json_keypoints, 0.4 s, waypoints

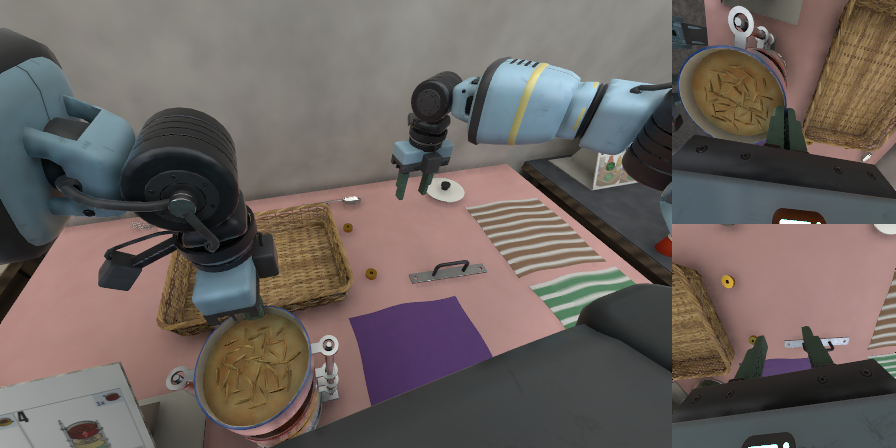R 565 -340 983, 0 2 -100, 1 -100 -2, 49. L 350 26 1047, -2 -1 -100, 100 -10 -2, 3. Base. Head -18 46. Camera 163 -25 1368, 66 -22 -72, -31 -95 0
{"right": {"points": [565.1, -341.8, 1103.0, 564.4, -305.2, 983.6, 564.8, -374.5, 982.5]}, "left": {"points": [352.8, 27.1, 1167.3, 361.9, 25.0, 1047.1, 338.6, 27.3, 1047.5]}, "base": [0.0, 0.0, 0.000], "head": [-0.316, 0.800]}

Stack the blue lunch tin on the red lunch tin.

{"right": {"points": [564.7, -341.9, 1103.0, 564.1, -305.2, 983.6, 564.5, -374.6, 982.5]}, "left": {"points": [353.3, 27.3, 1157.4, 359.9, 25.4, 1037.2, 339.7, 27.4, 1037.8]}, "base": [0.1, 0.0, 0.000]}
